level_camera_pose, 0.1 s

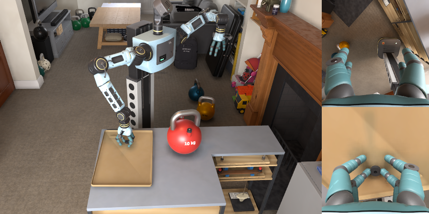R -197 1137 1286, 0 100 0, -97 0 25, 38, tips 19 -27 131, 19 27 131, -19 19 132, -19 -18 132. L 407 733 1799, 0 100 0, -60 0 -80, 112, tips 19 66 131, 19 -66 131, -19 -66 131, -19 66 131. Base. Camera 1158, 1 56 83, 100 -2 0
R451784571500600500403500525038t500500500i500500500m500500500r500500500 L602683700500600500440500420112t500500500i500500500m500500500r500500500 B500500500

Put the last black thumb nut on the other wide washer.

R453780572500600500404500530038m500485495r500514495
